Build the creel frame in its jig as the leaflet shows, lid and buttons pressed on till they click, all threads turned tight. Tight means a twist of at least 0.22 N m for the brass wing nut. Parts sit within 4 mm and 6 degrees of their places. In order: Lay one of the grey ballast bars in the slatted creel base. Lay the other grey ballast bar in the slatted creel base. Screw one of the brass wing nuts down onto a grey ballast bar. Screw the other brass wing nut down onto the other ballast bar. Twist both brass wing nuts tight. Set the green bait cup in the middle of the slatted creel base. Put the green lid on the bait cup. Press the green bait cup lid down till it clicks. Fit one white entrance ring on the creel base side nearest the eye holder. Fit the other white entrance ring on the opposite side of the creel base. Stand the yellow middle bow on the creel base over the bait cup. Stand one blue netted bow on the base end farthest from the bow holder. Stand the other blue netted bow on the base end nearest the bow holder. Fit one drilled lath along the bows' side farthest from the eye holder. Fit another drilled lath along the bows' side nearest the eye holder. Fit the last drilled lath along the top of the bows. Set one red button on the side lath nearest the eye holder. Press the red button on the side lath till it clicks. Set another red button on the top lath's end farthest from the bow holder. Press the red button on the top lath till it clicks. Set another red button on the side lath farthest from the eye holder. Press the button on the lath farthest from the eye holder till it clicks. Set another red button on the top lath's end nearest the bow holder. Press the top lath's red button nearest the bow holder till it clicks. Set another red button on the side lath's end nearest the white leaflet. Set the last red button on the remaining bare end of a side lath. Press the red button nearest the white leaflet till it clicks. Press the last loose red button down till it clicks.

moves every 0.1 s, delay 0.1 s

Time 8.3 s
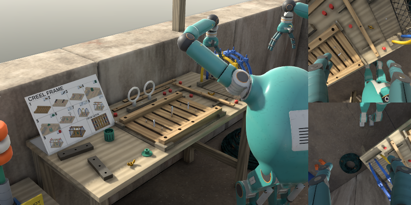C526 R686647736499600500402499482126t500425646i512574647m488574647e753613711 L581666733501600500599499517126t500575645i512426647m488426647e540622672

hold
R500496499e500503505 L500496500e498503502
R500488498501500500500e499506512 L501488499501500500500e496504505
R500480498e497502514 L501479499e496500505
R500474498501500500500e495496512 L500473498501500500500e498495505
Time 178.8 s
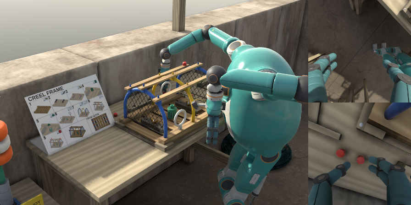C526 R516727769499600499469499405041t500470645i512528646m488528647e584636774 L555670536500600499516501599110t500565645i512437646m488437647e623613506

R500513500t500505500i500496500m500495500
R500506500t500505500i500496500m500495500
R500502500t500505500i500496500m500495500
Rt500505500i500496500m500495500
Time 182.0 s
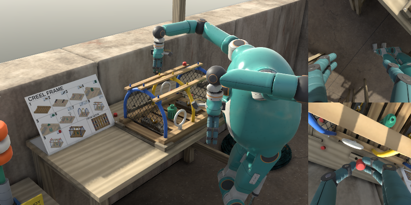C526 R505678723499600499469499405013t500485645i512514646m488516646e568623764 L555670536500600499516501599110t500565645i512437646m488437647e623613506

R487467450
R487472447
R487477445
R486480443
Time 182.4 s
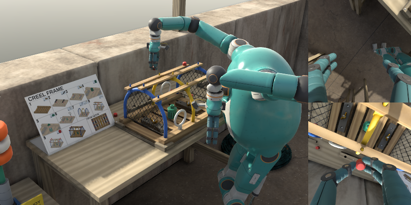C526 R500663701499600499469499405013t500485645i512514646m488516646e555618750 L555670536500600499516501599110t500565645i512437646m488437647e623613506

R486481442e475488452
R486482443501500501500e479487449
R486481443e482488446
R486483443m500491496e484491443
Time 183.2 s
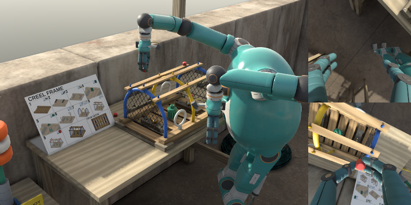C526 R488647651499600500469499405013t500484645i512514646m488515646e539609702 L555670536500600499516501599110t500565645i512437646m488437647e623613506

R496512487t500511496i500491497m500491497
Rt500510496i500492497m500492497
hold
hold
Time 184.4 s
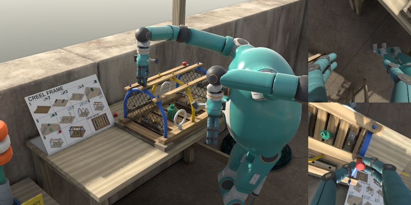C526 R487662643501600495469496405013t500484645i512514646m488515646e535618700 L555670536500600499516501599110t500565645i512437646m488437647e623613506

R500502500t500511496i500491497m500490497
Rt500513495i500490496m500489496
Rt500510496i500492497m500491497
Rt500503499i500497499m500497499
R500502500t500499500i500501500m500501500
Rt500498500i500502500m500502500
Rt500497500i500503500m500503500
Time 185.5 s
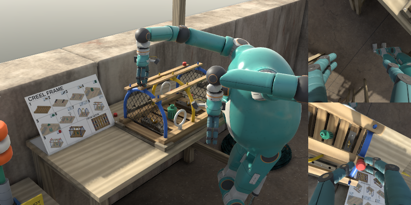C526 R487662643501600495469496405026t500478645i512520646m488521646e535618700 L555670536500600499516501599110t500565645i512437646m488437647e623613506

R499483495501500500500
R497486491502500500500
R495492487503500501500
R495499486503500502500
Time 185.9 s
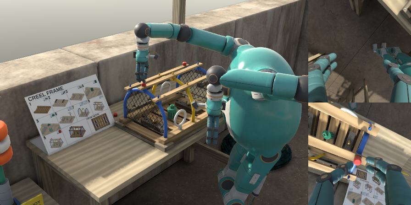C526 R486656640501600497469498405029t500476645i512523646m488522646e536615695 L555670536500600499516501599110t500565645i512437646m488437647e623613506

R497506490
R499510497
R500513500e499503503
R500513500
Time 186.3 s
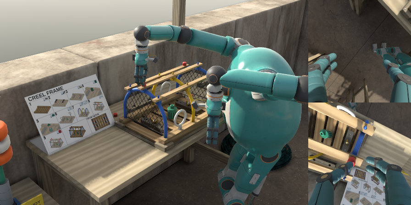C526 R485658637499600499469499405029t500477645i512523646m488522646e537616689 L555670536500600499516501599110t500565645i512437646m488437647e623613506

R500516499m500500501
R499518499t500498502
R499518498t500496503
R499516498499500499500
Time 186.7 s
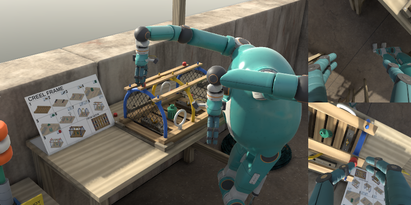C526 R485659638499600500469500405025t500481642i512523646m488523647e537616689 L555671536500600499516501599110t500565645i512437646m488437647e622612505

R500507497t500492505
R500497497
R500496497t500492505
Rt500495503
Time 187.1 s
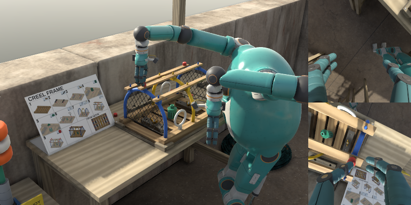C526 R485658637500600501469501405030t500476646i512523646m488523647e537616688 L555671536501600499516501599110t500565645i512437646m488437647e622613506

R500499501
hold
Rt500500499
Rt500501499
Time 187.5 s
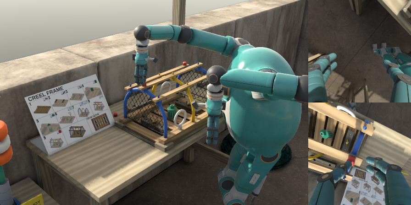C526 R485658637499600499469499405033t500472648i512523646m488523647e537615689 L555670536500600499516501599110t500565645i512437646m488437647e623613506

Rt500502498
R499501500t500503498
hold
Rt500502499
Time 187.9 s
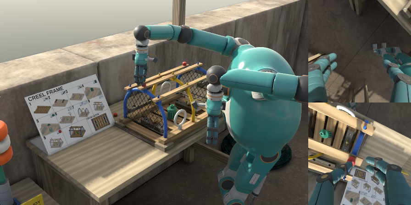C526 R485658637499600499469499405031t500475646i512523646m488523647e537615689 L555670536500600499516501599110t500565645i512437646m488437647e623612506

hold
hold
hold
R500498501t500499500i500501500m500501500
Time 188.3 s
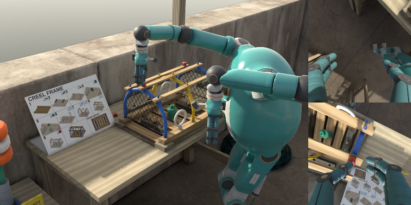C526 R485658637499600499469499405029t500476645i512523646m488523647e537616689 L555670536500600499516501599110t500565645i512437646m488437647e623612506

R501487505t500494500i500506500m500506500
R504477513
R509484531
R514499549e501495560
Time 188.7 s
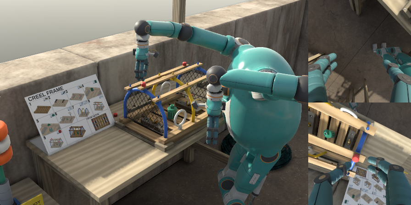C526 R486651641499600499469499405039t500471645i512527646m488527647e538613691 L555670536500600499516501599110t500565645i512437646m488437647e623612506

R516509558e505500568
R517511559e510504565
R518511558e515506561
R518510557500500499500e519506556
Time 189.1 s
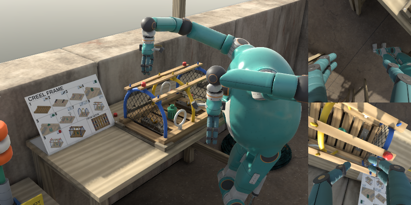C526 R493655666498600499469499405041t500470645i512529646m488528647e540613719 L555670536500600499516501599110t500565645i512437646m488437647e623612506

R517511558e523507553
R517512559e526507549
R517511558e530507546
R517512557e532506541
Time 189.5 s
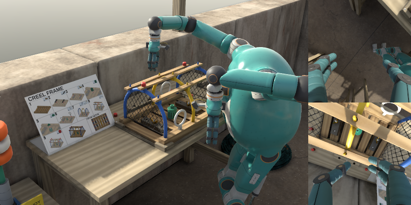C526 R501660692499600499469499405041t500470645i512529646m488528647e550615743 L555670536500600499516501599110t500565645i512437646m488437647e623613506

R517516556e534507538
R516521555e535507534
R515527553500500499500
R515531551
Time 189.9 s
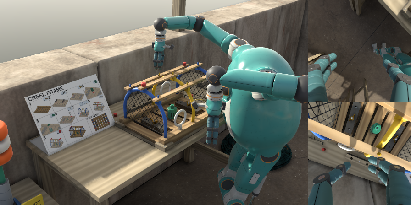C526 R508667717499600499469499405041t500470645i512529646m488528647e566618760 L555670536500600499516501599110t500565645i512437646m488437647e623613506

R515535549
R514537547
R514538546
R514539546
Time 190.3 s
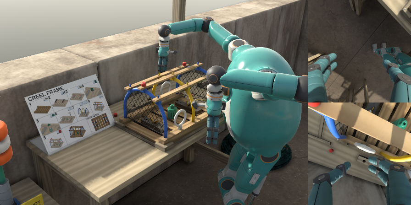C526 R514683738499600499469499405041t500470645i512529646m488528647e580623770 L555670536500600499516501599110t500565645i512437646m488437647e623613506

R513538547
R513538546
R514539546
R514539546500500500500
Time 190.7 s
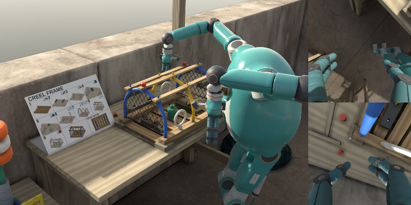C526 R520700758499600499469499405041t500470645i512529646m488529647e590625775 L555670536500600499516501599110t500565645i512437646m488437647e623613506

R513541544
R512543540
R509540529e496510501
R505533517e494509500
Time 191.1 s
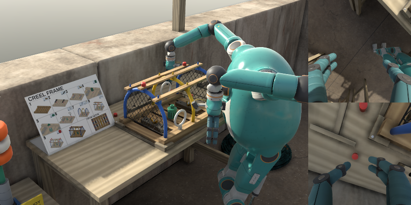C526 R526718777500600499468499405041t500470645i512529646m488528647e594629776 L555670536500600499516501599110t500565645i512437646m488437647e623613506

R502519507e494504499
Re498502500
hold
hold
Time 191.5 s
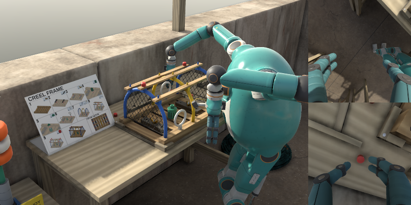C526 R526725780500600499469499405041t500470645i512529646m488529647e592631776 L555670536500600499516501599110t500565645i512437646m488437647e623612506

hold
hold
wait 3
R499510499t500505500i500495500m500494500
R498520499
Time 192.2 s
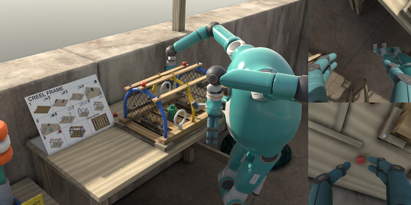C526 R526725780500600499469499405041t500470645i512529646m488529647e592631776 L555670536500600499516501599110t500565645i512437646m488437647e623613506

R499520500t500505500m500494500
R499513501t500505500i500495500m500494500
R500507500t500505500i500495500m500494500
Rt500505500m500494500
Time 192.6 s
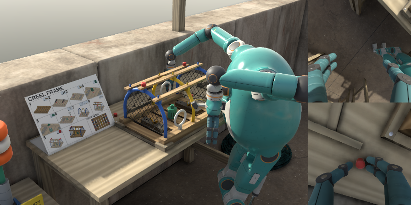C526 R526733780500600499469499405029t500476645i512523646m488522647e589635776 L555670536500600499516501599110t500565645i512437646m488437647e623613506

Rt500505500i500495500m500494500
Rt500505500i500495500m500494499
Rt500505500m500494499
Rt500499500i500495500m500499499
